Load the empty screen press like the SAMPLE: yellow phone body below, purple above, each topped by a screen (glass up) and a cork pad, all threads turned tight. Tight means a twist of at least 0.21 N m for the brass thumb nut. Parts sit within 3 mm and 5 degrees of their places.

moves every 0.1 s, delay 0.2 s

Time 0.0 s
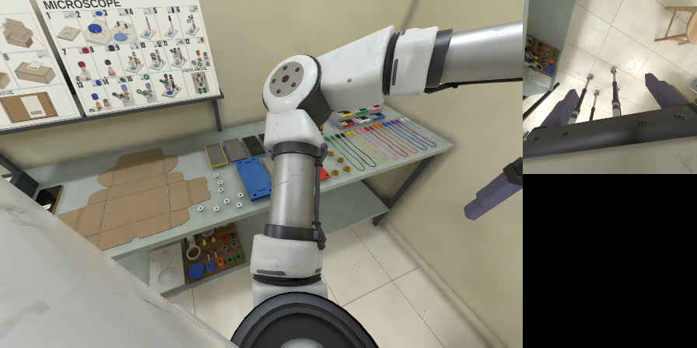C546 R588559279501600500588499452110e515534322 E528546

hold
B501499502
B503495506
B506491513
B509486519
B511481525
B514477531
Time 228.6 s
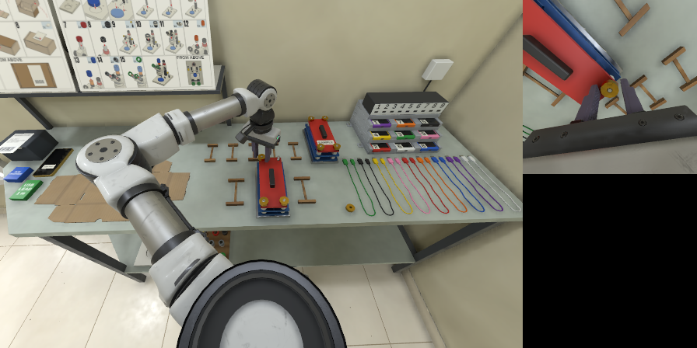C550 R501623371501600500405500531035e435565309 E500550

R500500500499447500500
R500500500499447500500
R500500500500448501500e500496499
R500500500500448501500
R500500500500448500500
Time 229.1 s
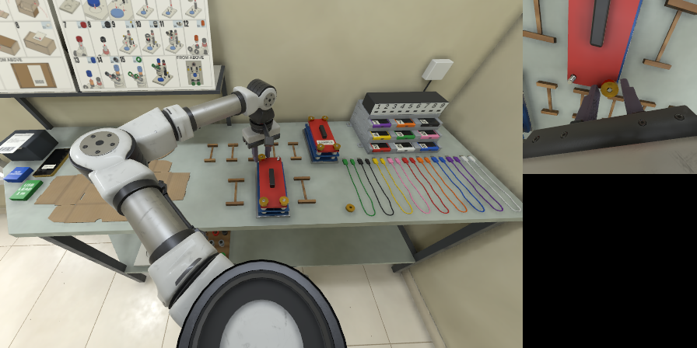C550 R501623371501600500422501438035e436561308 E500550

R500500500500447500500
R500500500499447500500
R500500500499451500500
R500500500500470501500
R500499500500489500500
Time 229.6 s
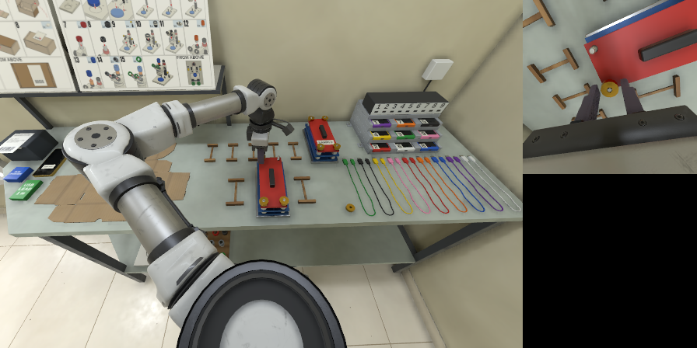C550 R501623371501600500506500400035e436557308 E500550

hold
R499500500500500500485
hold
hold
hold
hold
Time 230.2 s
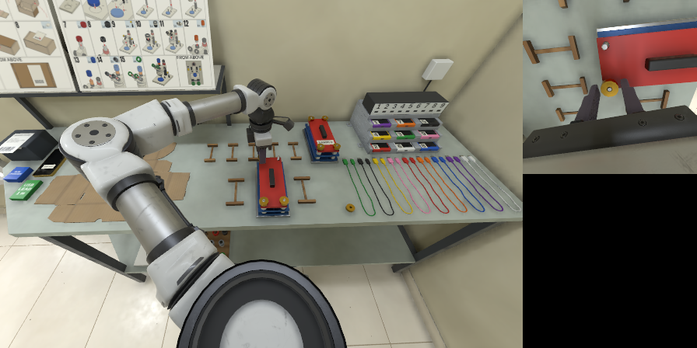C550 R501623371501600500516500401035e437556308 E500550

hold
R500500500500504500500
R500500500500522500492
R500500500500542500500
R501500500500551500500
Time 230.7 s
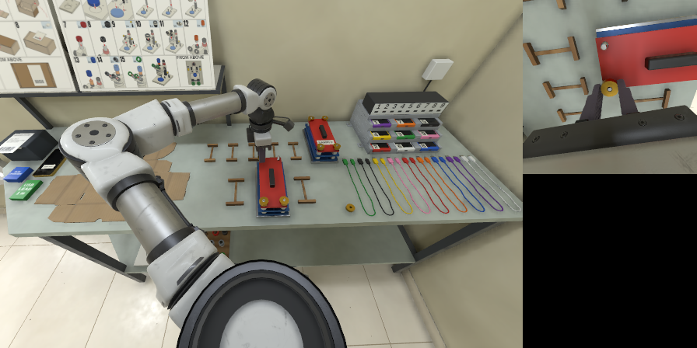C550 R501623371501600500502500400025e436557308 E500550

R501500500500552499500
R500500499500552499500
R500500499501553499500e497512500
R500500499500553499500
R500500499500553499500
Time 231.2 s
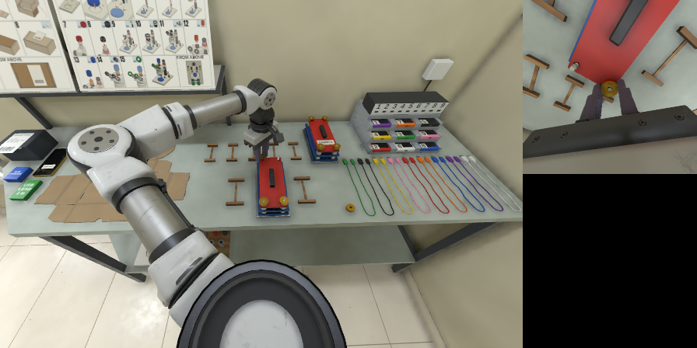C550 R501623371501600500419501442025e436561308 E500550

R500500499500553499500
R500500499500552499500
R500500499500552499500
R500500499500553499500
R500500499500553499500
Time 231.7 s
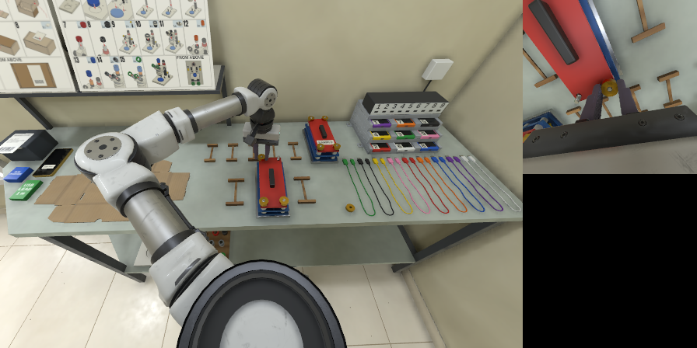C550 R501623371500600500406500535025e435565309 E500550

R499500499500553499500
R499500499500553499500
R499500499500552500500e499509500
R499500500500552500500
R499500500500553500500
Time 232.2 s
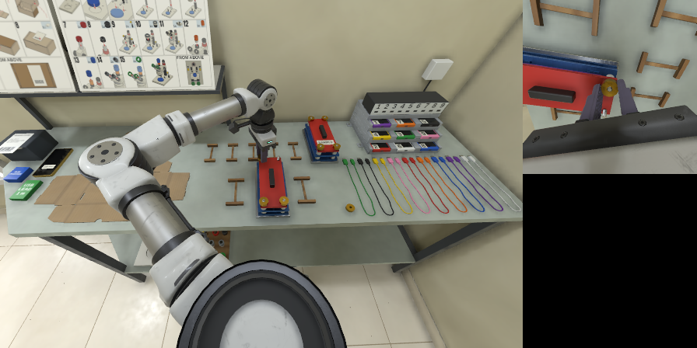C550 R501623371501600501478500597025e435568309 E500550

R499500500500553500504
R499500500500552500500
R499500500500552499500
R499500500500553499500
R499500501501553500500
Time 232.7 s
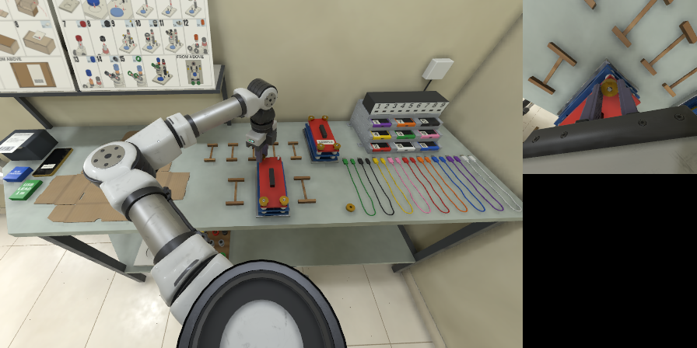C550 R501623371501600500569499573025e435570309 E500550

R499500501501553500500
R500500501501552499500
R500500501501552499500
R500500501501553499500
R500500501500550500510
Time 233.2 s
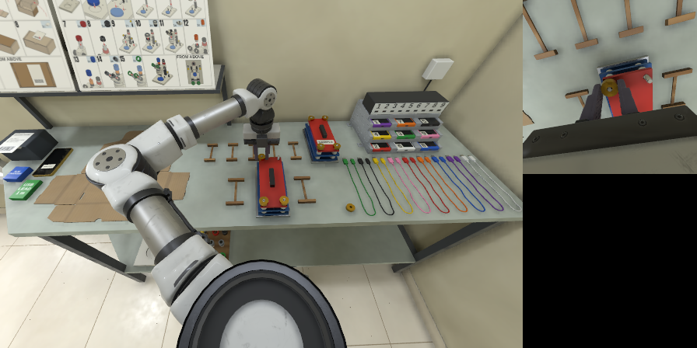C550 R501623371501600500599499483025e435572309 E500550

R500500501500531500500
R500500501501512499500
hold
R500500501500500500500
R501500500
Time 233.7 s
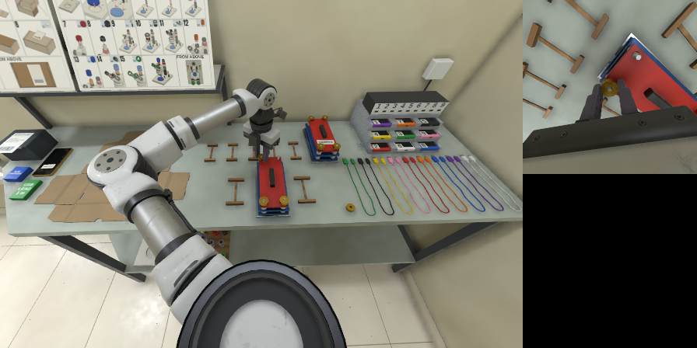C550 R501623371501600500579499439035e435572309 E500550

hold
hold
hold
R500500500500478500500e500502500
R500500500500457500500
R500500500500448500500
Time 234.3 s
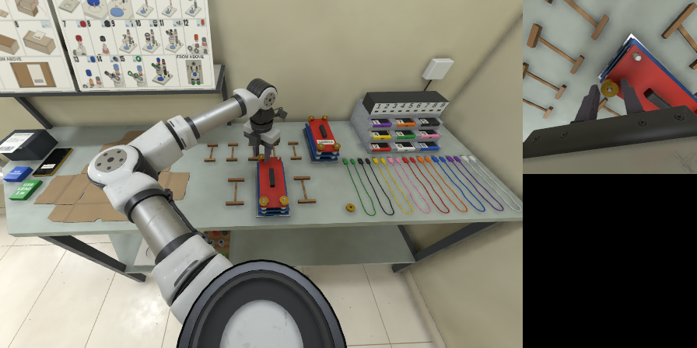C550 R501623371501600500581499442035e435573309 E500550

R500500500500448500500
R500500500500448500500
R500500500499447500500e500498500
R500500500499447500500
R500500500499448501500
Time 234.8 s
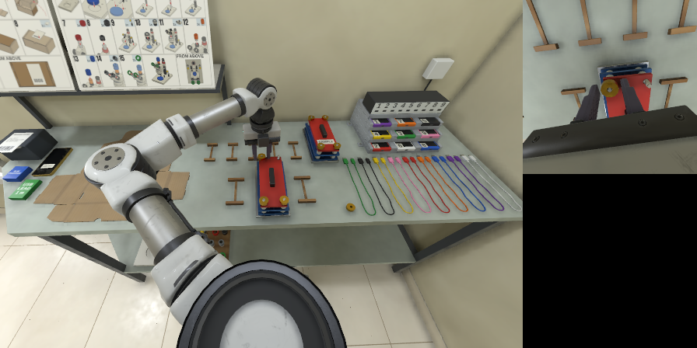C550 R501622371501600501594499533035e435571309 E500550

R500500500500448501500
R500500500500447500500
R499500500500447500500e499499499
R499500500500448500500
R500500500500448500500
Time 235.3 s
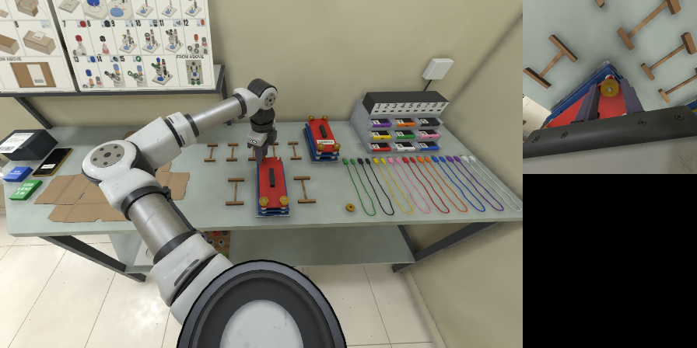C550 R501623371501600500524500597035e435569309 E500550

R500500500500448501500
R500500500499448501500
R501500500499447500500
R500500500500447500500
R500500500500448500500e500496499
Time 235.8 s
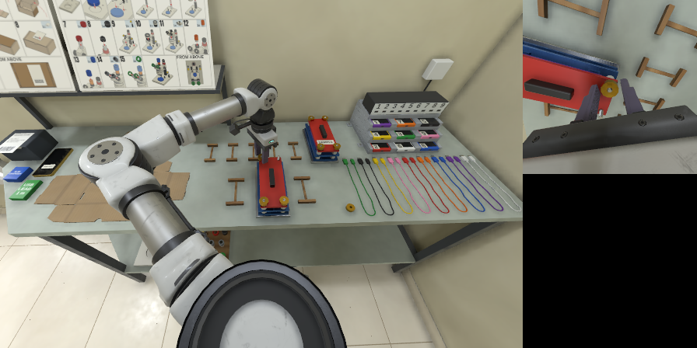C550 R501623371501600500433501574035e435566309 E500550

R500500500500448500500
R500500500500447501500
R500500500500447501500
R500500500500448500500e500495499
R500500500500448500500
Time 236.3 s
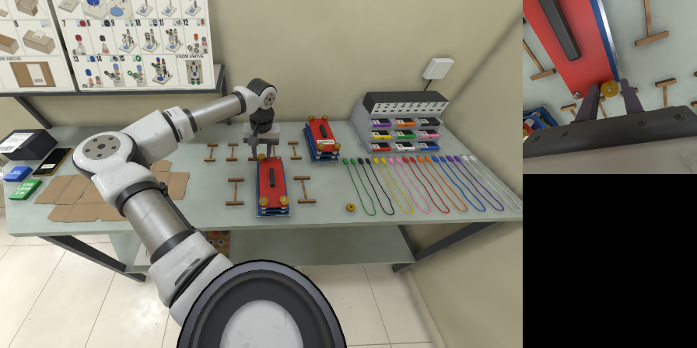C550 R501622371501600500401501485035e436562309 E500550

R500500500499448500500
R500500499499448500500
R500500500500447501500e500495499
R500500500500447501500
R500500500500451500500
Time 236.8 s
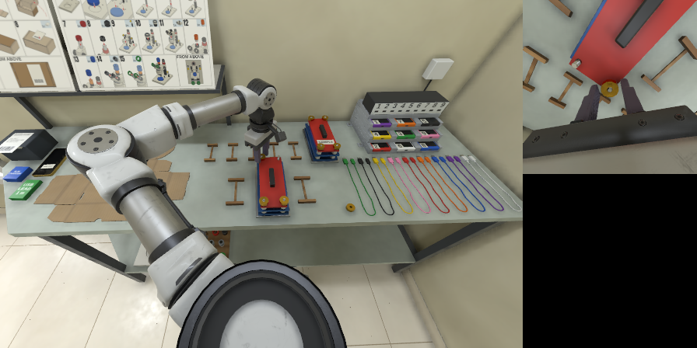C550 R501623371501600500457500410035e436559308 E500550

R500500500500470500500
R500500500500489500500
hold
R500500500500500500485
hold
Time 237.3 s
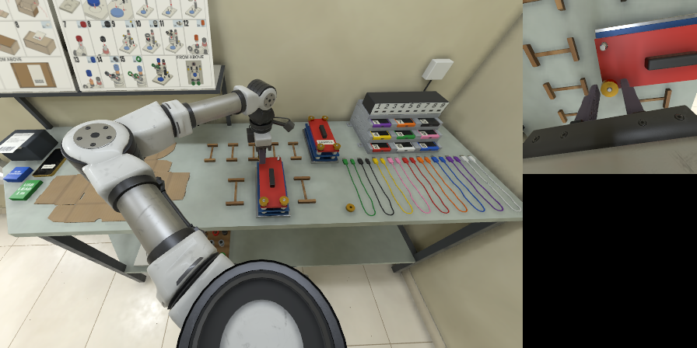C550 R501623371501600500513500401035e436557308 E500550

hold
hold
hold
hold
R500500500499504500500
R500500500500522500492
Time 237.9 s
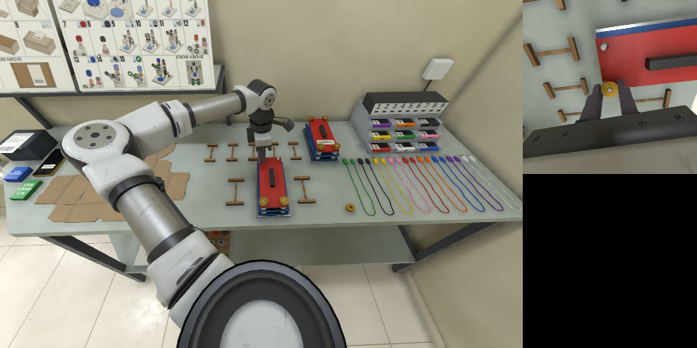C550 R501623371501600501513500401026e436557308 E500550

R500500500500541500500
R500500500500550500500
R500500500500552499500
R500500500500553499500
R500500500500553499500
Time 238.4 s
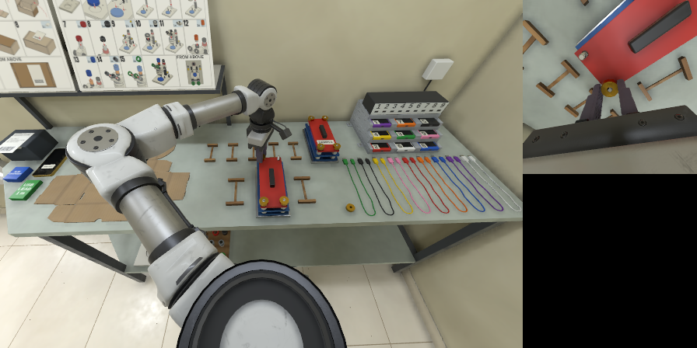C550 R501623371501600500445500416025e436560308 E500550

R500500499501552499500
R500500499501552499500
R500500499500553499500
R500500499500553499500e499510501
R500500499500552499500
